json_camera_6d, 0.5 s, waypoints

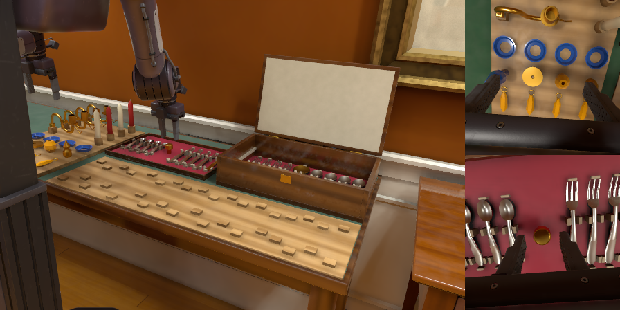R -223 -70 1336, 0 89 45, 89 20 -40, 44. L -642 -211 1277, -3 87 49, 90 24 -36, 110. Base. Camera 495, 5 -93 -36
{"right": {"position": [-0.223, -0.070, 1.336], "rotation": [0.450, -0.407, 0.795, 0.893, 0.203, -0.402], "gripper": 0.044}, "left": {"position": [-0.642, -0.211, 1.277], "rotation": [0.434, -0.431, 0.791, 0.900, 0.239, -0.364], "gripper": 0.110}, "base": [0.000, 0.000, 0.000]}

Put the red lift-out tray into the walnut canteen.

{"right": {"position": [-0.226, -0.029, 1.352], "rotation": [0.451, -0.406, 0.795, 0.893, 0.200, -0.404], "gripper": 0.044}, "left": {"position": [-0.643, -0.211, 1.277], "rotation": [0.434, -0.432, 0.791, 0.901, 0.238, -0.364], "gripper": 0.110}, "base": [0.000, 0.000, 0.000]}
